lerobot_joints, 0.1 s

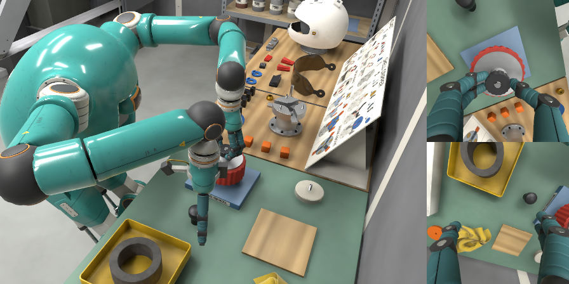R joints 111 101 -70 110 108 -95 -64, 448 -376 191, 0 1 -100, -17 98 1, 126, tips 0 -75 146, 12 74 147, -12 74 147. L joints 125 25 -76 82 -82 92 -140, 464 -98 134, 1 2 -100, -71 70 0, 35, tips 0 27 145, 12 -24 147, -12 -25 146. Torso joints 381. Base. Camera 529 -891 800, -10 77 -63, 99 16 4
{"right_j1.pos": 111.0, "right_j2.pos": 101.3, "right_j3.pos": -70.2, "right_j4.pos": 109.7, "right_j5.pos": 108.0, "right_j6.pos": -95.0, "right_j7.pos": -64.0, "right_grip.pos": 100, "right_thumb_x.pos": 0.0, "right_thumb_y.pos": -75.0, "right_thumb_z.pos": 145.7, "right_index_x.pos": 11.5, "right_index_y.pos": 73.7, "right_index_z.pos": 146.5, "right_middle_x.pos": -11.5, "right_middle_y.pos": 73.8, "right_middle_z.pos": 146.6, "left_j1.pos": 125.1, "left_j2.pos": 25.0, "left_j3.pos": -75.6, "left_j4.pos": 82.3, "left_j5.pos": -81.6, "left_j6.pos": 92.1, "left_j7.pos": -140.1, "left_grip.pos": 27, "left_thumb_x.pos": 0.0, "left_thumb_y.pos": 27.2, "left_thumb_z.pos": 144.6, "left_index_x.pos": 11.5, "left_index_y.pos": -23.8, "left_index_z.pos": 146.5, "left_middle_x.pos": -11.5, "left_middle_y.pos": -25.2, "left_middle_z.pos": 146.3, "t1.pos": 380.9, "forward.pos": 0.0, "left.pos": 0.0, "turn_left.pos": 0.0}

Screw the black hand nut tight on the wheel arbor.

{"right_j1.pos": 111.0, "right_j2.pos": 101.3, "right_j3.pos": -70.2, "right_j4.pos": 109.7, "right_j5.pos": 108.0, "right_j6.pos": -95.0, "right_j7.pos": -64.0, "right_grip.pos": 100, "right_thumb_x.pos": 0.0, "right_thumb_y.pos": -74.1, "right_thumb_z.pos": 145.7, "right_index_x.pos": 11.5, "right_index_y.pos": 73.6, "right_index_z.pos": 146.7, "right_middle_x.pos": -11.5, "right_middle_y.pos": 72.9, "right_middle_z.pos": 146.6, "left_j1.pos": 124.2, "left_j2.pos": 25.1, "left_j3.pos": -74.4, "left_j4.pos": 82.9, "left_j5.pos": -82.6, "left_j6.pos": 92.8, "left_j7.pos": -161.1, "left_grip.pos": 16, "left_thumb_x.pos": 0.0, "left_thumb_y.pos": 15.7, "left_thumb_z.pos": 141.6, "left_index_x.pos": 11.5, "left_index_y.pos": -14.3, "left_index_z.pos": 144.0, "left_middle_x.pos": -11.5, "left_middle_y.pos": -15.7, "left_middle_z.pos": 143.8, "t1.pos": 380.9, "forward.pos": -0.1, "left.pos": 0.0, "turn_left.pos": 0.0}
